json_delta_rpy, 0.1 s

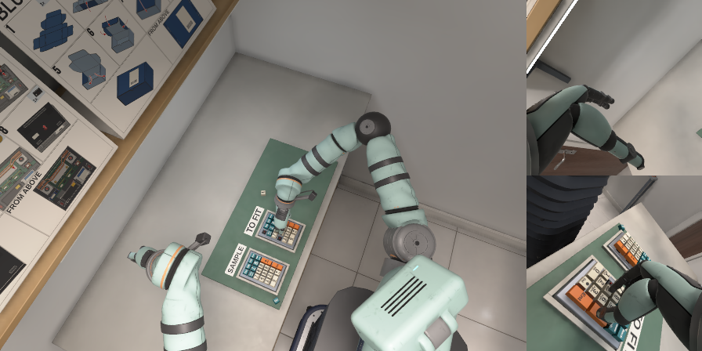R 402 -256 906, 0 -15 -99, 1 99 -15, 18, tips 13 18 105, 13 60 106, 5 37 62. L 567 70 1302, 0 0 -100, -100 0 0, 81, tips 13 10 103, 18 -89 104, 3 -90 105. Base. Camera 262 160 2113, 20 -41 -89, -92 -40 -3

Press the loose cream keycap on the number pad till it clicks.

{"right": {"position": {"x": 0.2, "y": 0.4, "z": -3.5}, "grip": 0.23}, "left": {"position": {"x": -0.6, "y": 0.7, "z": 0.2}}}
